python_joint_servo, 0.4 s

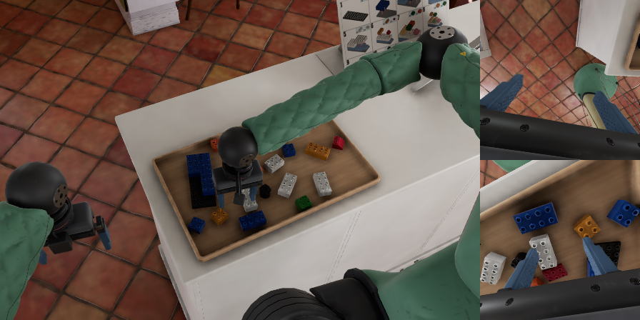R joints 83 9 -102 110 78 -79 -78, 542 203 60, 0 1 -100, -2 100 1, 69. L joints -53 70 62 137 86 -103 30, 405 559 231, 0 0 -100, 0 -100 0, 110. Torso joints 812. Base. Camera -48 360 1033, 58 -16 -80, -26 -97 1
right.servo_j([1.453, 0.156, -1.789, 1.917, 1.368, -1.381, -1.365])
right.gripper.move(0.069)
left.servo_j([-0.931, 1.219, 1.074, 2.395, 1.504, -1.796, 0.518])
left.gripper.move(0.110)
torso.move(0.812)
base.move(0.000, 0.000, 0.000)

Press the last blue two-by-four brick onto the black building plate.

right.servo_j([1.458, 0.187, -1.815, 2.027, 1.348, -1.379, -1.356])
left.servo_j([-0.932, 1.219, 1.072, 2.392, 1.503, -1.795, 0.516])
